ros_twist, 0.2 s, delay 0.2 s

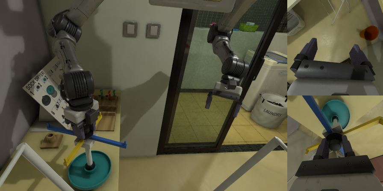R 410 -275 240, 1 -1 -100, -95 30 -1, 39. L 196 198 274, 48 -12 -87, -42 -90 -11, 94. Base. Camera 777 -31 645, -84 -13 -53, -20 98 8

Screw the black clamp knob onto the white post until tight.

right_twist: {linear: {x: 0.000, y: 0.000, z: 0.000}, angular: {x: -0.01, y: 0.00, z: 2.09}}
right_gripper: {position: 0.039}
left_twist: {linear: {x: 0.000, y: 0.000, z: 0.000}, angular: {x: 0.00, y: 0.00, z: 0.00}}
left_gripper: {position: 0.094}
cmd_vel: {linear: {x: 0.000, y: 0.000}, angular: {z: 0.00}}
